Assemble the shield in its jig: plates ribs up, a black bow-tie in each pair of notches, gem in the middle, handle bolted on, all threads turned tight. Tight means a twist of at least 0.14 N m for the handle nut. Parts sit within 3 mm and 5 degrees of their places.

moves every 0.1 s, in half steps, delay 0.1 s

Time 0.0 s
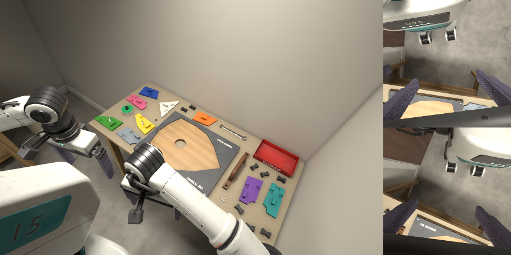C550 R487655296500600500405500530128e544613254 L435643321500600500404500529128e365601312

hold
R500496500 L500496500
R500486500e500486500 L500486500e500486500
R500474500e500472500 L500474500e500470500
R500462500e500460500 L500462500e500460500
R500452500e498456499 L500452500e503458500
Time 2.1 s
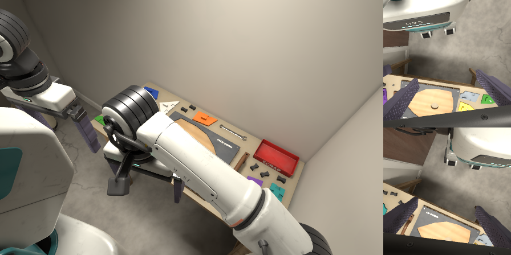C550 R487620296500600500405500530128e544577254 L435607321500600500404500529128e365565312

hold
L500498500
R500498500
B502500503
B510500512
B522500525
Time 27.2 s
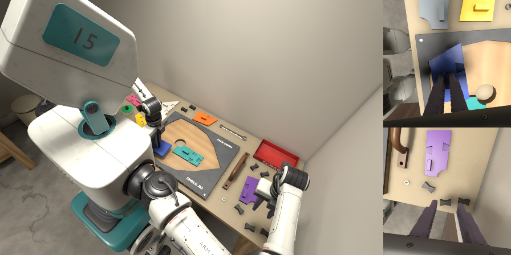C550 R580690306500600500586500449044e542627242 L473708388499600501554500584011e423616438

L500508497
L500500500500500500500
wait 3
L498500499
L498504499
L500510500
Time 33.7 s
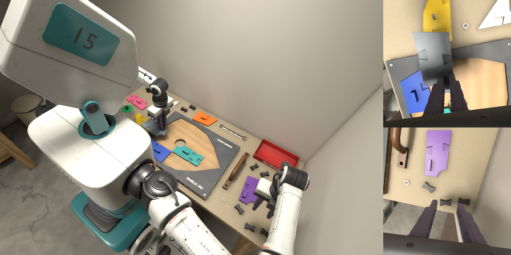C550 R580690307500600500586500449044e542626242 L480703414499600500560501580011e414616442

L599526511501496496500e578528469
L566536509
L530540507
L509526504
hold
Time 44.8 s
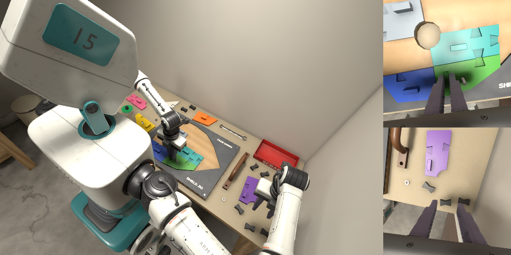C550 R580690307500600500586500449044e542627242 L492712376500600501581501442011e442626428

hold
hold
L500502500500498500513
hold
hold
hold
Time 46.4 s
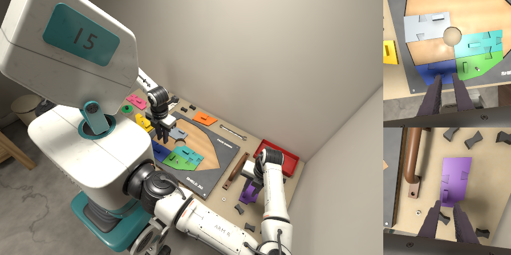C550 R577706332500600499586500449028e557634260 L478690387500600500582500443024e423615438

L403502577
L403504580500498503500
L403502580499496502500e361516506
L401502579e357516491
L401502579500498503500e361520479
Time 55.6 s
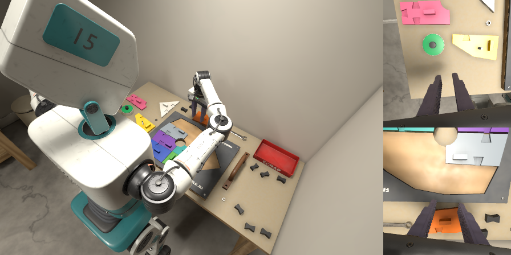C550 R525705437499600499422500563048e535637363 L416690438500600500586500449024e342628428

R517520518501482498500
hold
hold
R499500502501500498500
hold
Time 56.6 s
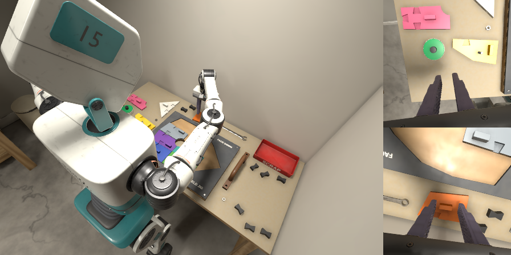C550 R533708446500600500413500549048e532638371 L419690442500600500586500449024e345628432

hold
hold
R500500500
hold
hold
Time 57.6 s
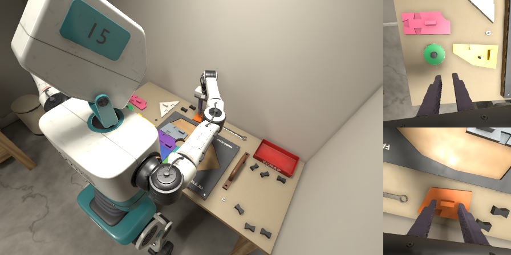C550 R534713448500600500413500549048e532640373 L420690444500600500586500449024e346628434

R500524500
R500508500
hold
R500500500501500498460
R500500500501500498460
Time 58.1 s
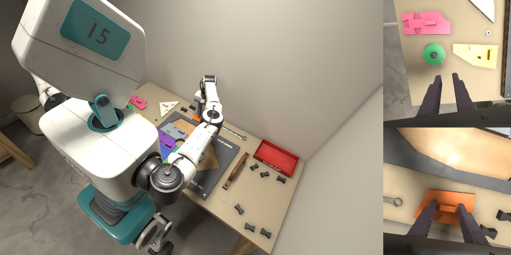C550 R534719448500600500413500549048e531643374 L420690444500600500586500449024e346628434

R500500500500500500460
hold
hold
R500500500500500500467
hold
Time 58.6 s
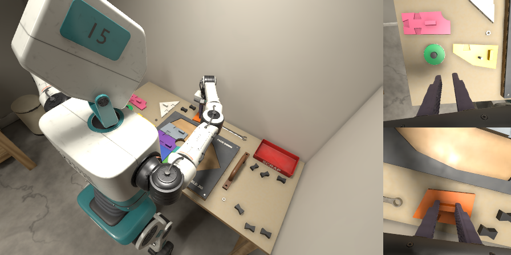C550 R534719448501600500413500549033e531643373 L420690444500600500586500449024e346628434

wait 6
R501500498
hold
hold
hold
R500480500
R498458499500504500500
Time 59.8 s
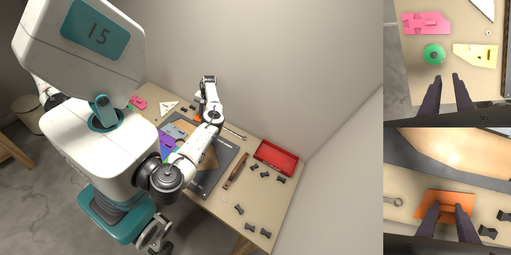C550 R534719448500600500413500549033e532643373 L420690444500600500586500449024e346628434

R494432495500524500500
R486422492500548500500
R480442487500574500500
R473476482499592502500
R473494480499598502500
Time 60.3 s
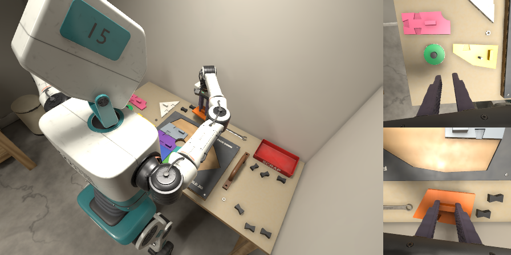C550 R532703446501600500434500575033e537636371 L420690444500600500586500449024e346628434

R472498481500600500500
R472500481500602500500
R472502481500602500500
R472500481499602502500
R472500481499602502500
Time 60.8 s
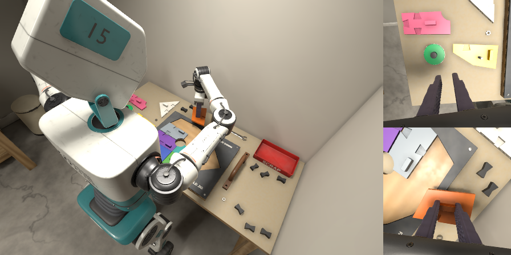C550 R524703441501600500522500598033e541636368 L420690444500600500586500449024e346628434

R472500481500600500500
R472500481500600500500
R473500480500602500500
R472500481500602500500
R472500481500600500500
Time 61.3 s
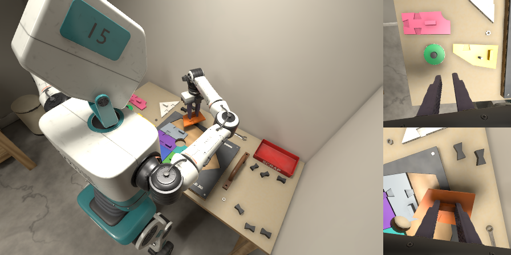C550 R516703436500600500592500539033e543637366 L420690444500600500586500449024e346628434

R472502481500600500500
R473512482500596500500e501518498
R476522485499586502500e501526496
R486534489499558502500
R494538495500528500500
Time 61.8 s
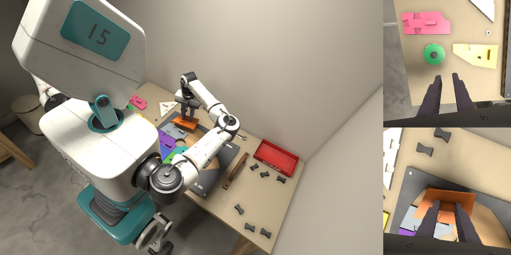C550 R509705431500600500588500453033e544641365 L420690444500600500586500449024e346628434

R497526498500510500500
hold
R500500500
hold
R499502502
R490504507501500498500
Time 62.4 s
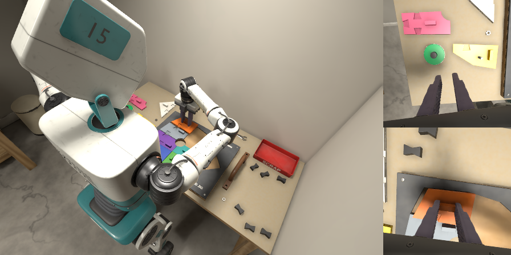C550 R508710431499600500582500442033e544644365 L420690444500600500586500449024e346628434

R483508512
R488510509
R495510504
R500506500
R500502497
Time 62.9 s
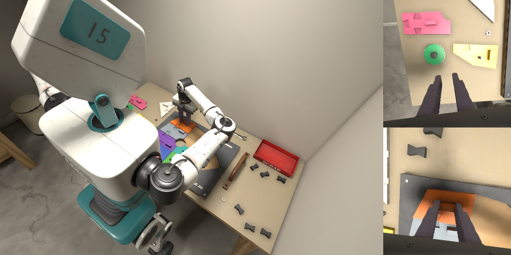C550 R505713432500600500582500442033e542645366 L420690444500600500586500449024e346628434

hold
R498502496
hold
R498506499
R500508500
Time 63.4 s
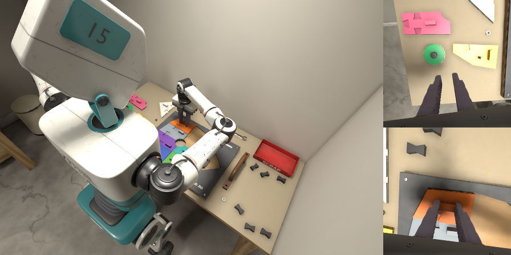C550 R505713432500600500582500442033e542645366 L420690444500600500586500449024e346628434

R500510500
R500508500
hold
hold
R500506500500500500511
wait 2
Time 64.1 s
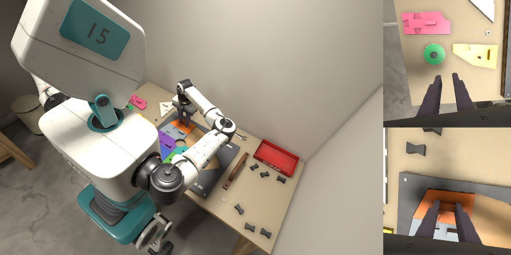C550 R505714432500600501582500442033e542646366 L420690444500600500586500449024e346628434

hold
hold
hold
R501494498 L507504498500500500504
R501474498 L519508492500502500500
R504438498 L542518481500506500500
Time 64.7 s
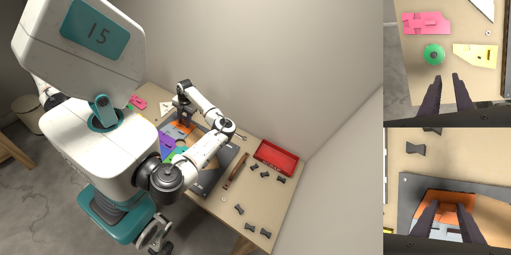C550 R505714431500600500582500442044e542646366 L421690444500600500586500449024e346628435

R509402494500498500500 L566530472500508500500
R531398478500492500500 L585538463500510500500
R564420455500486500500 L593540459500512500500
R591452435499480502500 L593540459501512498500e605498543
R604480428497478500500 L586542462501510498500e598500533
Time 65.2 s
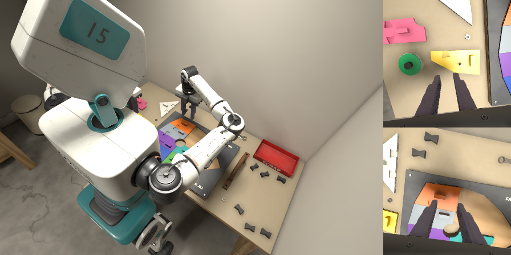C550 R512693427500600501585500447044e549635361 L439698436499600500581501442028e365627446

R606496425497476500500 L564540471498508499500
R606502425498476499500 L539534484498506499500
R606500425500476500500 L520520493
R606500425498476499500 L507508498
R607500423497476500500
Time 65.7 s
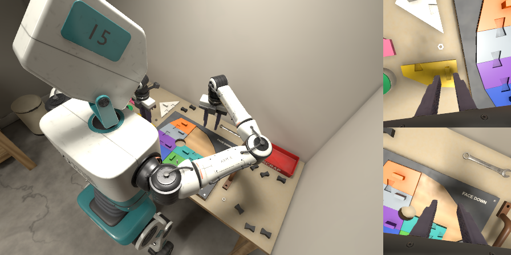C550 R541690406500600501594500467044e566636336 L454708429499600500577500437028e384629452

R606500425497476500500
R606500425498476499500 L500500500
R607500423498476499500
R609500424500476500500
R608500426500476500500e501490431
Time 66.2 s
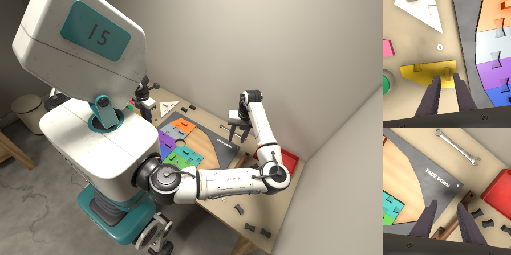C550 R570690386500600500599500489044e572636312 L454708429500600500577500437028e383629452

R606500425498476499500
R606500425500474497500
R605502426500474497500
R604500428500476500500
R588500439500480500500
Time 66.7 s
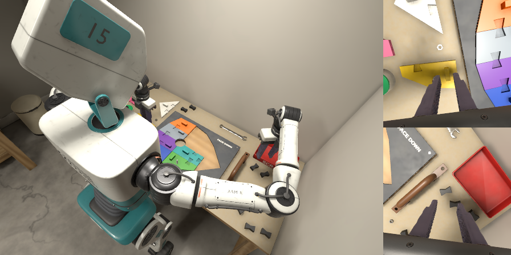C550 R600690365500600500599500512044e572634296 L454708429500600500577500437028e384629452

R564500455500486497500
R536498475500492497500
R514498491
R503500500498498499500
hold
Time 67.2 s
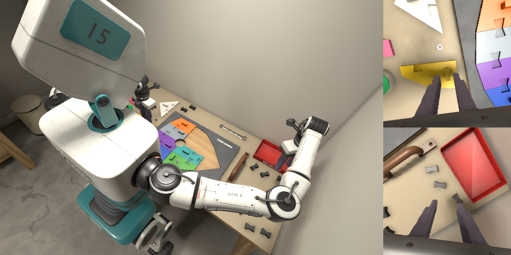C550 R615690355500600501597500523044e571634294 L454708429500600500577500437028e384629452

hold
L500522500
L500544500
L500550500
L500542500
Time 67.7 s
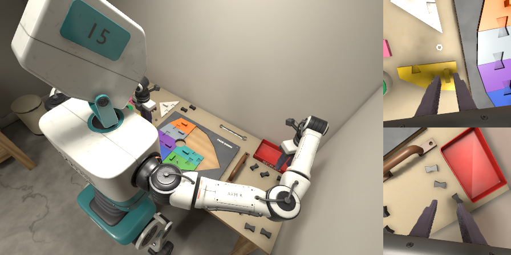C550 R615690355500600500597500523044e571634294 L454713429500600500577500437028e384631452

L498524499
hold
L500500500
L502500501500500500472
hold
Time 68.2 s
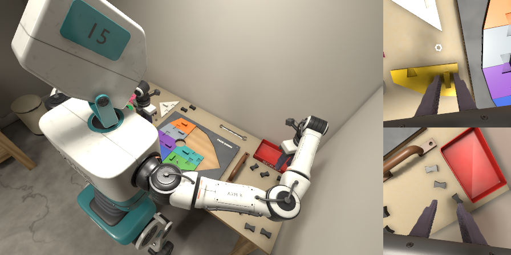C550 R615690355500600500597500523044e571634294 L454718429500600500577500437028e385634452

hold
hold
hold
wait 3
L500482500
L503460500500496500500
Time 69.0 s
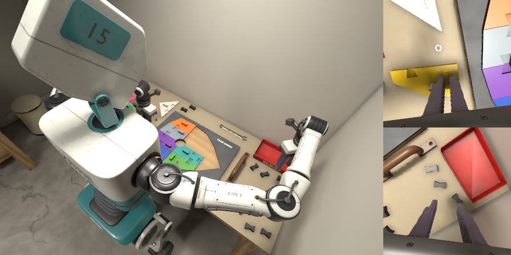C550 R615690355500600500597500523044e572634294 L454718429500600500577500437011e385634452

L515434496500476500500
L533422492500454500500
L553444489502428501500e554470505
L567476487502410501500e572482504
L572494487500402500500e574492501
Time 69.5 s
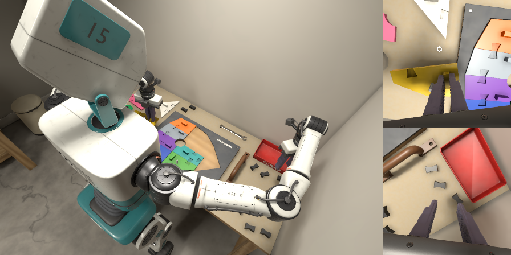C550 R615690355500600500597500523044e571634294 L463703427500600500597500474011e391627453

L571498485500400500500e572498497
L571500485500400500500e573498492
L572502487501400498500e571496488
L572500487501400498500
L571498485501400498500
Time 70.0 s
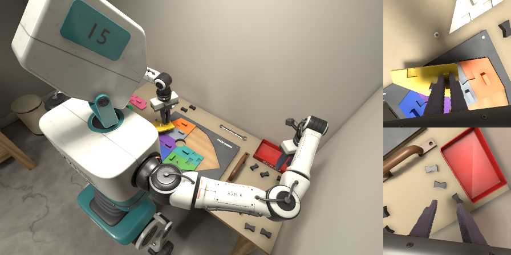C550 R615690355500600500597500523044e571634294 L483703424500600500578500562011e411626451

L571500485501400498500
L571500485500400497500e562498477
L571500485498400499500e563494472
L571498488500400500500
L571500488501400498500
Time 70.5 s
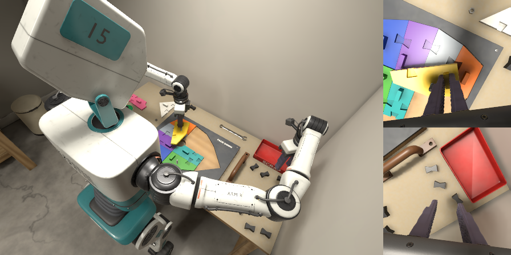C550 R615690355500600500597500523044e572634294 L502703420500600500496500600011e430626445

L570502487501402498500
L567512487501406498500
L560524487501416498500e552512461
L540534493501444498500e533512472
L520536497500474497500
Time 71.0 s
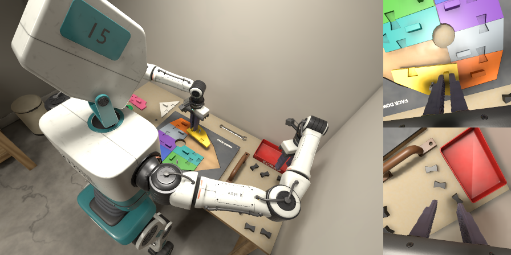C550 R615690355500600500597500523044e571634294 L519706416499600501423499563011e446628434

L504524501500492497500
L500508500500498500500
hold
hold
L500496497
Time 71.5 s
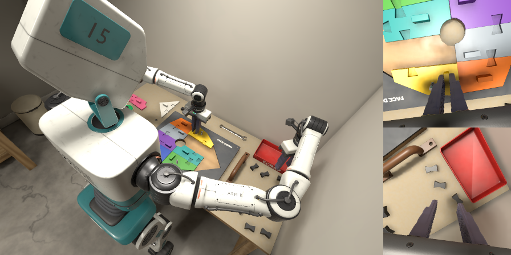C550 R615690355500600500597500523044e571634294 L521711416500600501418499558011e449631433

L500494497501500498500
L500500497
L500508500
L500512500
L500510500
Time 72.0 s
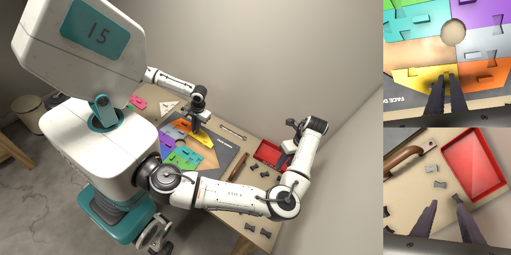C550 R615690355500600500597500523044e571634294 L521711416500600501418500558011e448631433

L500506503
L501502506
L502504504500498500500
L502504501
L500504500
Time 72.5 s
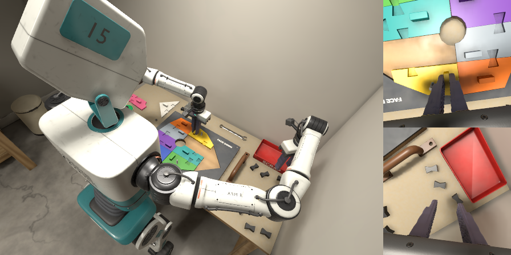C550 R615690355500600500597500523044e571634294 L521713417500600501418500557011e449632433

hold
hold
L500502500499500502513
hold
hold
hold
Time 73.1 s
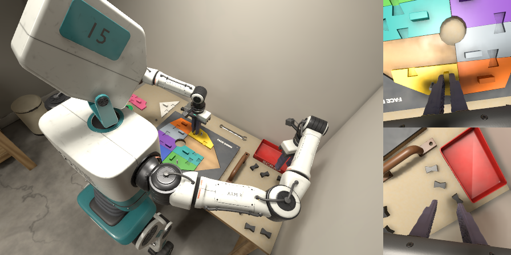C550 R615690355500600500597500523044e571634294 L521713417500600501418500557016e449632433

hold
hold
L500490500
L500472500
L482456511500492500500
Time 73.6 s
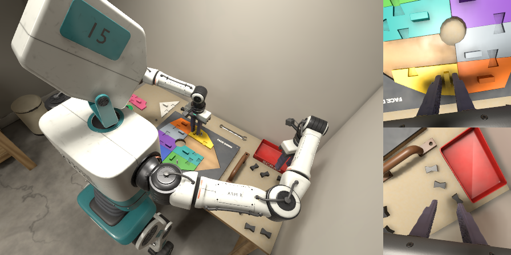C550 R615690355500600500597500523044e571634294 L521712417500600501418499557024e449632433

L449452534500476500500
L423462557500462500504e425466554
L404482568500454500500e404474558
L399496572499450502500e399484552
L396500572499448502500
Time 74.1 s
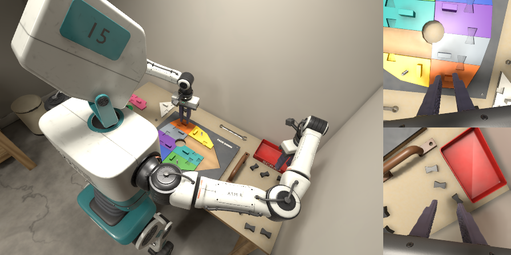C550 R615690355500600500597500523044e571634294 L503703429501600502405500530025e433625443

L396500572499448502500
L396500572499448502500
L397500575499448502500e397498518
L397500575499448502500e398494509
L398500573500448500500e399500502
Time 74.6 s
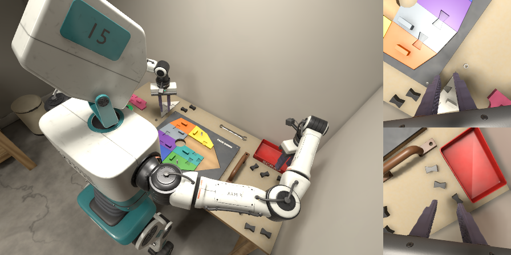C550 R615690355500600500597500523044e572634294 L475702449500600500402500481028e403623452

L396502572500450500500e402500494
L396500572499450502500
L398500573499448502500
L402504571502450501500
L405510567502454501500
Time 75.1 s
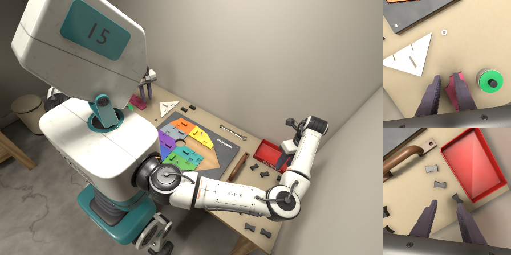C550 R615690355500600500597500523044e571634294 L447703469501600500422500437028e377624450

L423518553499464502500
L453528532499476502500
L480526517502488501500
hold
hold
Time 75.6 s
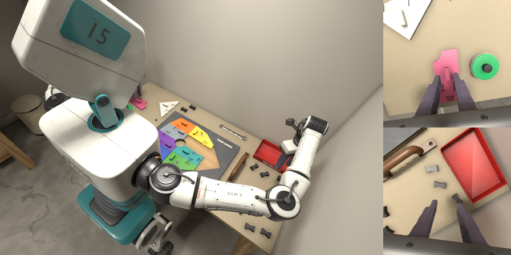C550 R615690355500600500597500523044e571634294 L433708479500600500440500420028e366628447

hold
hold
L501522498e508500503
L501544498
L500548500
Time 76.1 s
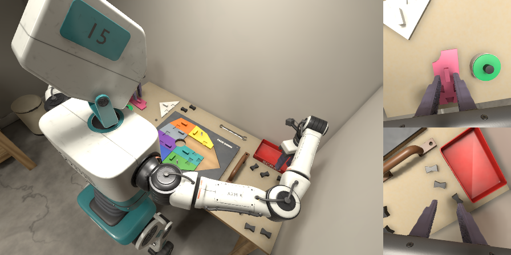C550 R615690355500600500597500523044e571634294 L433711479500600500440500420028e366628447

L500542500
L500524500
L500508500
hold
L500500500500500500472
hold
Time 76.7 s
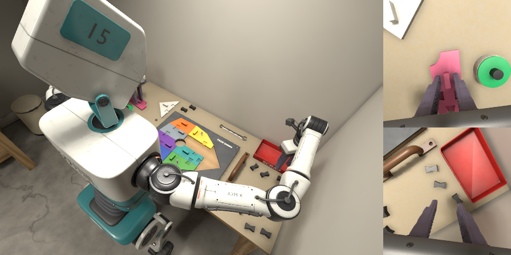C550 R615690355500600500597500523044e572634294 L433718479500600500439500420028e367631447

hold
hold
hold
hold
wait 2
L500478500
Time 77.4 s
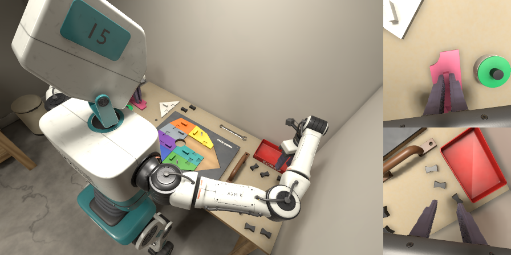C550 R615690355500600500597500523044e571634294 L433718479500600500439500420011e367631447

L502454497500504500500
L518424483500518500500
L538410466500538500500e513466502
L564432441500566503500e539468512
L584468421499588502500e557480517
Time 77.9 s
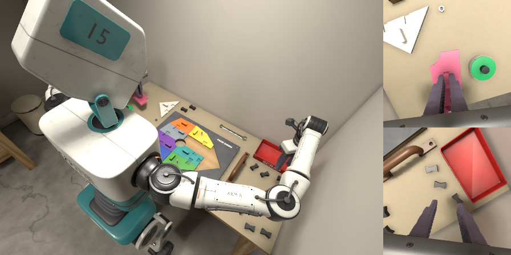C550 R614690355500600500597500523044e571634294 L439702474500600501424501435011e367626447

L594492411500598500500e573488519
L598500409498600499500e577492517
L597500407498600499500e589496514
L595500409498600499500e596496509
L597500410498600499500e600496503
